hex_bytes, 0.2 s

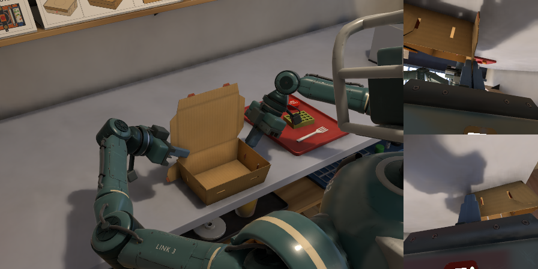R 123 755 1083, -48 84 -24, 46 1 -89, 0. L -44 710 1006, 72 53 45, -54 1 84, 1. Base. Camera 789, 0 55 84, 100 0 0

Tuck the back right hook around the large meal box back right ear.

8787E56FA7F97587E2E40800800800800800800FF0800800800
